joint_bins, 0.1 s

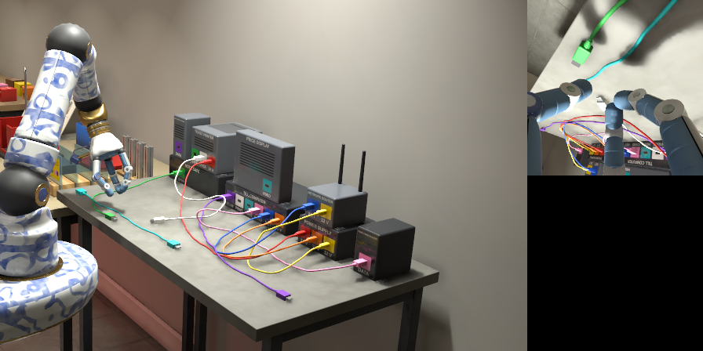R joints -31 28 23 103 -35 74 56, 395 226 67, 14 -47 -87, 97 24 3, 16, tips 0 -33 146, 7 3 146, -6 2 145. Torso joints 414. Base. Camera -424 -1419 653, 59 75 -28, 80 -60 6

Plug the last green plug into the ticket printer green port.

130 125 127 133 134 127 135 22 128 128 128 128 128 128 128 128 128 128 128 128 128
